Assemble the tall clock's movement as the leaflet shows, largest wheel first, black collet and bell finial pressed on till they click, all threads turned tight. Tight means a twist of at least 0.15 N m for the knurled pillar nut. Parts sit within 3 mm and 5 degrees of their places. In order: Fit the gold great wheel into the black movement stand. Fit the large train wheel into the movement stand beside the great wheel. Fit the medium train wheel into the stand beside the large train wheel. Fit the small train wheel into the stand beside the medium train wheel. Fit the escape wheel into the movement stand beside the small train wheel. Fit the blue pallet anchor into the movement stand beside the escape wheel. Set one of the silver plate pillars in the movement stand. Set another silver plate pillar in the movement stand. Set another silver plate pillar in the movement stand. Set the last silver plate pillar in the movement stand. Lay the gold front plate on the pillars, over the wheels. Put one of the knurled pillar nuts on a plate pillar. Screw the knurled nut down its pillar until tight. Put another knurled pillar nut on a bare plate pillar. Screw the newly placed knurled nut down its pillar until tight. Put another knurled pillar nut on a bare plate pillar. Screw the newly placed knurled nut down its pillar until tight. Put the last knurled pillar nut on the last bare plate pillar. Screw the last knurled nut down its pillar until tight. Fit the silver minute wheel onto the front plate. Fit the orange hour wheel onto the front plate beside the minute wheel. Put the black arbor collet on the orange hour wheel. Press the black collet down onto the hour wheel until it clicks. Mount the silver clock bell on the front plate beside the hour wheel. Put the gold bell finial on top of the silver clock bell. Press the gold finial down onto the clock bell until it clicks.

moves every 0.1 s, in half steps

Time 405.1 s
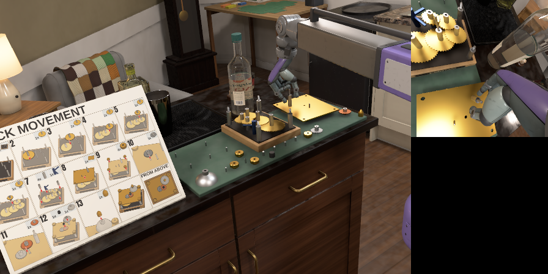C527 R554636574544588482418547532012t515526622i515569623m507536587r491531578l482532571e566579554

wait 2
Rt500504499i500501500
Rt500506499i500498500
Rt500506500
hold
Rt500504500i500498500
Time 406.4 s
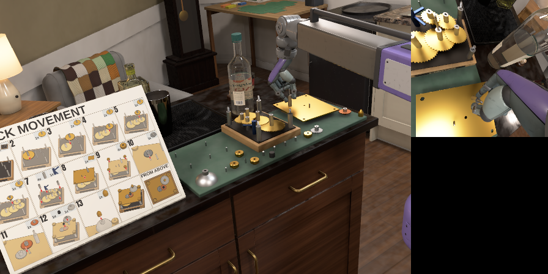C527 R554636574544588482418547532000t515534622i516562622m507536587r491531578l482532571e566580554

Rt500507498i500496499m500499497r500499497l501500497
Rt500506498m500498496r500499496
Rm500498496r500499496l502499496
Rt501504499m500498496r500499496l501499496
Rm500499496r500499496l501500497
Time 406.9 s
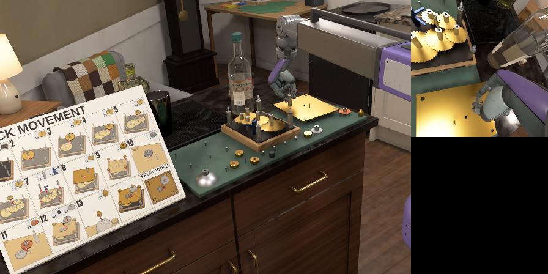C527 R554636574544588482418547532000t515536622i516562622m507534580r492529572l482531564e566580554

Ri501495499
hold
Rt501509497i501491498m500500497r500500497l501500498
Rt501511496i501489497m500499496r500499496l501500496
Ri502489497m500499496r500499496
Rt502512496i502488497m500499496r500499496l501500496
Rm500499496r500500496
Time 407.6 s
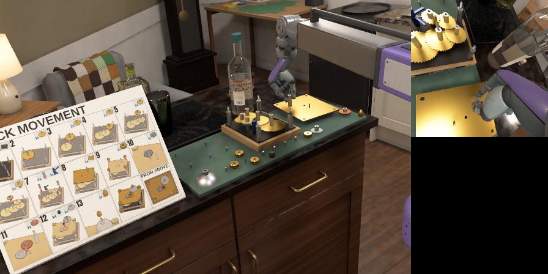C527 R554636574543588482418547532000t515537622i516561622m507533574r492528567l483531559e566580554

Rt502512495m500499496
Ri502487497m500500497r500500497
Rt502513495
Rr500501498l501500500
Rt503518493i503483495
Rt504524489i504477492
Rt504526487i504475490
Rt504526487i505475490
Rt504527486i505473489
R502498498500500498500t503523489i504477492m500500499r499500498
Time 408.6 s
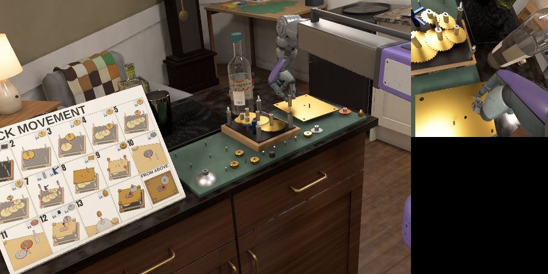C527 R554636574543588482418547533000t515538622i516560622m507533570r492529564l483531557e566580554

Rt504526487i505475490
Rt503523489i504477492
Rt503521490i503481493
Rt503519491i503483494
R503496496t502517493i502485495
Rt502512495i502489497l501500500
R502494498
R502492498t502515494i502485496
R502490498t502513495i502486496
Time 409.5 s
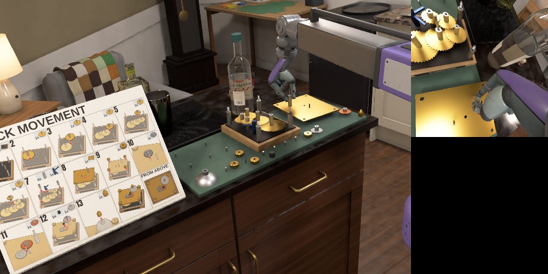C527 R554636574544588482418547533000t515538621i516560622m507533570r492529564l483531556e566579554

R500488498498500498500t503516493i503483495l500500501
R500490498499500496500t503515493i503486495
R500492498499500494500t501511497i501491497
R500492498497500493500t500495503i499500500m499504517r499503514l500501514
Rt500498502i500498499
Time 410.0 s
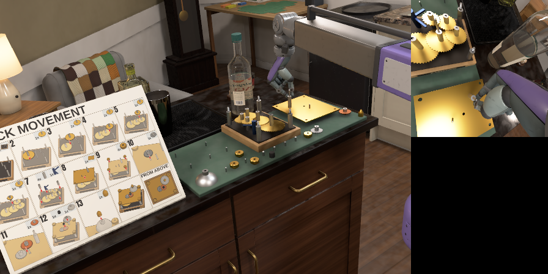C527 R554634574547586481420551532000t515542621i517555621m506534578r491530572l482531564e564578555

R502496498498500498500t500498501
Rt501510496i502490496m500501503r501500500l500501502
R502496498t501513494i502487495m501498496r500499496l501499497
Rl502499496
Rm501498496r500499496l502500496
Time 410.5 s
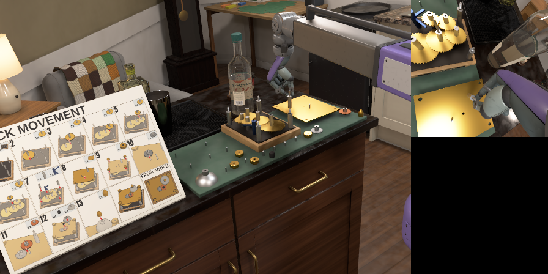C527 R554634574548585480421552532000t516542621i518552620m506535582r491531575l483531566e563577555

Rm500499496r500499496l502500496
Rm500499496r500499496l501499496
Rm500499496r500499496l501499496
Ri502488496m501499496r500499496l500500497
hold
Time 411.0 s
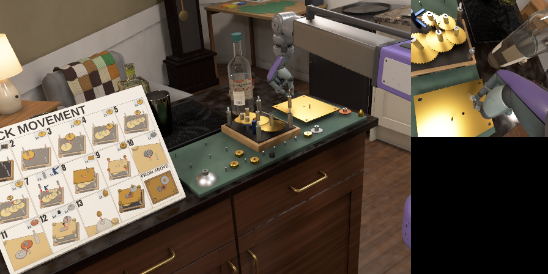C527 R554634574548585480421552532000t515542621i519552620m507535578r492529569l484530560e563577555

Rt501505497i500495498m500499500r500500501l500500502
Rt500494500i498507502m500501506r500501503l500501508
Rt500487501i497515503m500501505l499501507
Ri497515503m500501503r500501503l499501505
Rm499501505r500501503
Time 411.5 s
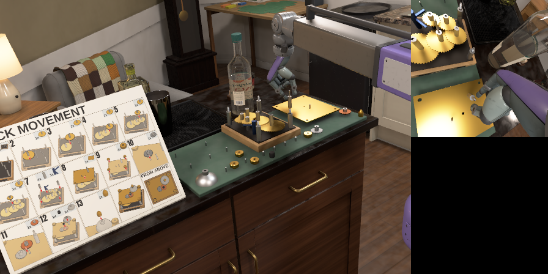C527 R554634574548585480421552531005t515530622i516566623m507535583r492530574l482531566e563577555

Rr500501503l500501502
Rm500501503r499501503l500501502
Rl500501504
hold
Rt500499500i500501500
Rt500498500i500502500
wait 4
R502504490502496502500
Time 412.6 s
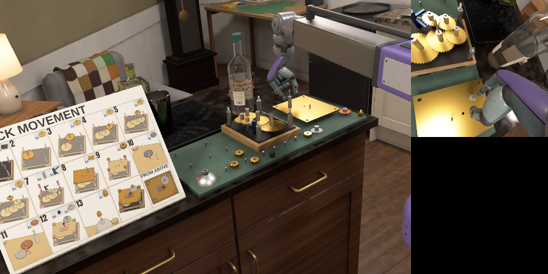C527 R554634574548585480421552531011t515526622i515569623m506536587r491532578l482532570e563578555

R501508484503490507500
R499508484503488507500
R500506488503492507500
R501504492501496504500
R503502494502498502500
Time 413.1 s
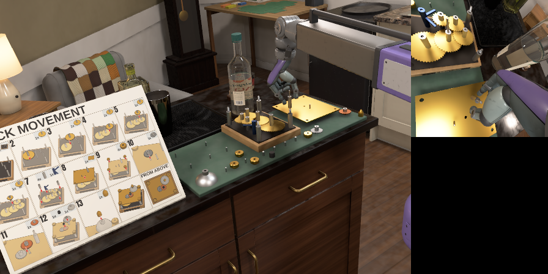C527 R553636571545588485416548527011t515526622i515569623m506536587r491532578l482532570e565580551

hold
R501498496500498502500
hold
hold
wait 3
Rt500504500i500495499
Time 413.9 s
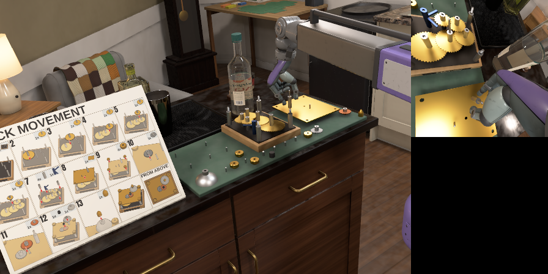C527 R553636571545588486416547526011t515526622i515569623m506536587r491532578l482532570e565580551

Rt500506500i501493499
Ri500495500
Rt500505500i500500501
Rt500504500i500501500
Rt500504500i500497500
Rt500504500i500497500
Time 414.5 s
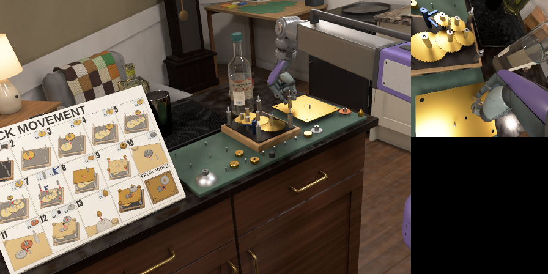C527 R553636571545588486416547526000t515534622i516563622m506536587r491532578l482532570e565580551

Rt500499500i500499500
Rt500504499
Rt501508497i501496499m500499497r500499497l501500498
Rt501506498i501497500m500498496r501499496l501499497
Rt501506498m500498496r501499496l501499496
Ri500497499m500498496r500499496l501500497
Rm500499496r500499496l501500498
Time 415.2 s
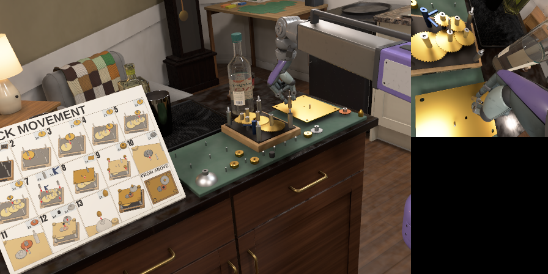C527 R553636571545588486416547526000t515536622i516562622m506534581r492530574l483531565e565580551

Rr500499496l501500498
Rt501508498i501495499m500500498
Rt501511496i501492498m500499496r500499496l501500497
Rt501512496i501491498m500499496r500499496l501500497
Rm500499496r500499496l501500497
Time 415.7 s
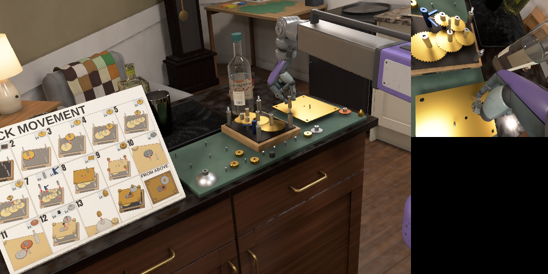C527 R553636571545588486416547526000t514537622i516561622m507533576r492529569l483531561e565580551

Rt502513496i501490498m500499496r500499496l501500497
Rt502513495m500499496r500500496
Rt503514494i502489497m500500496l500500498
Rt503515494i502488497r500500497
Rt503516494
Rt503517493i502486496r499501498
Rt503519492i502485495
R502496498
R502494498500500498500
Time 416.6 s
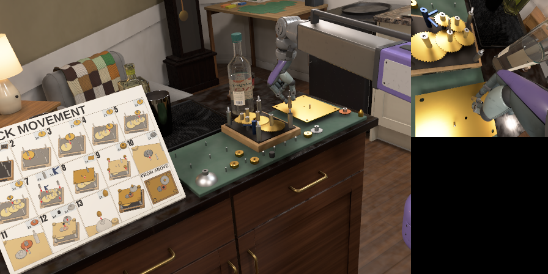C527 R553636571544588486415547526000t514537622i516560622m507533570r492529564l483531557e565580551

R502492498
R500490498499500496500
R500490498499500494500
R500490498499500492500
R502490498497500491500
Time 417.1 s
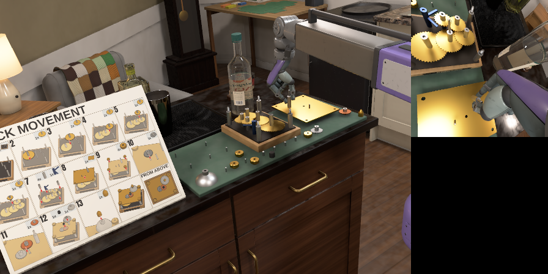C527 R553636571548587485417550526000t515538622i516562622m507533570r492529564l483531557e563579551

R502490498497500493500
Rt503516493i503482495
Ri502490497
R502500500500500498500t501507498i501493498r500500498l501500500
Rt500496503i500502501m500504517r499502514l500502514
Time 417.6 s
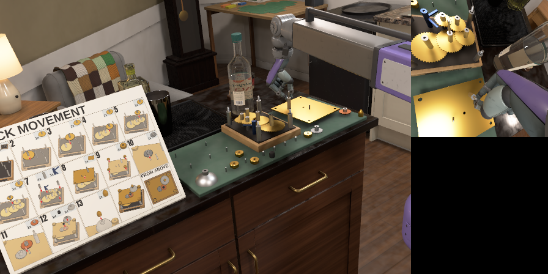C527 R553635571550585484419553525000t515545619i517555621m507533570r492529564l483531557e562578552

R502498498t500499503i500498500
Ri500497499
Rt499501500i500499500r500501502l500501504
Rt499509496i501493498m500500502r500500498l501500500
Rt500516492i502486495m500498497r501499496l501499496
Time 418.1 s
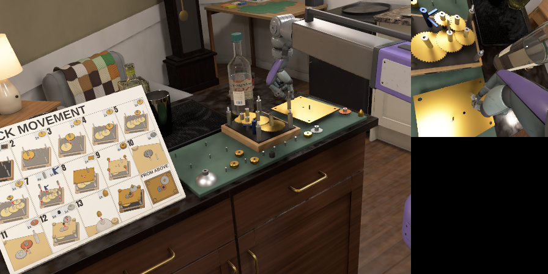C527 R553635571551585485419553525000t517542622i517553620m507536583r491531578l482532569e561578552

Rt501519491i503483493m500499497r500499497l501499497
Rt500514493i502489496r500499498
Rt499500497i500502500m500500502r500500501l500501502
Rt498487500i498513503m500501505r500501502
Rt498485501i498516503m500501505
Rt499488501l500501502
